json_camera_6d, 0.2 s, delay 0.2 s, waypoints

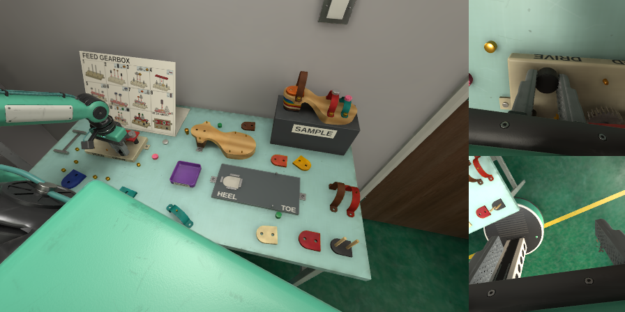R 569 -19 187, 0 62 79, 89 36 -28, 110. L -422 -20 802, 1 59 81, -95 -25 20, 24. Base. Head 27 52. Camera 658, 0 -61 -79
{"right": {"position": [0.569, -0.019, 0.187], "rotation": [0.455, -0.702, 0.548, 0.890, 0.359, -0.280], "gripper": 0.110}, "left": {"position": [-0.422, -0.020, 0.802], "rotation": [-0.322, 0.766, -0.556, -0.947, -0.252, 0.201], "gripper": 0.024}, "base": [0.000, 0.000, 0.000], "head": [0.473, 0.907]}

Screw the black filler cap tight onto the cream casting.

{"right": {"position": [0.570, -0.018, 0.187], "rotation": [0.455, -0.702, 0.547, 0.890, 0.360, -0.279], "gripper": 0.110}, "left": {"position": [-0.422, -0.019, 0.802], "rotation": [-0.321, 0.762, -0.562, -0.947, -0.265, 0.182], "gripper": 0.032}, "base": [0.000, 0.000, 0.000], "head": [0.457, 0.908]}
